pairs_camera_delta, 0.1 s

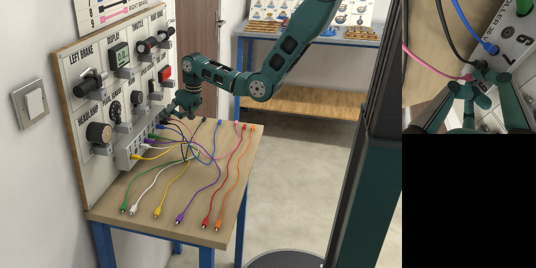R -118 -60 1338, -63 56 54, -73 -67 -14, 24, tips 0 29 105, 14 8 148, -14 8 149. Base. Camera 1511, 0 -87 -50

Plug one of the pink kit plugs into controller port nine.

position x=-3 y=+0 z=+1 rotation rx=+0.0 ry=+0.0 rz=-0.1 grip=+8 thumb thumb_x=+0 thumb_y=+0 thumb_z=-2 index index_x=+6 index_y=+4 index_z=-2 middle middle_x=-6 middle_y=+4 middle_z=-2 | base forward=+0 left=+0 turn_left=+0.0
